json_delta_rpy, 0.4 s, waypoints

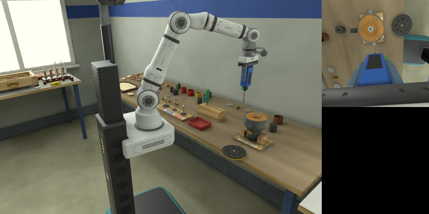R 561 -190 1121, 0 -2 -100, -99 -17 0, 42. Base. Camera -399 -1061 1484, 41 82 -39, 89 -46 -4

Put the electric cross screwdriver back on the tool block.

{"arm": {"position": {"x": 16.5, "y": 118.8, "z": 13.6}, "rotation": {"roll": 0.1, "pitch": 0.1, "yaw": 0.0}, "grip": 0.29}, "base": {"forward": 0.2, "left": 0.0, "turn_left": 0.0}}
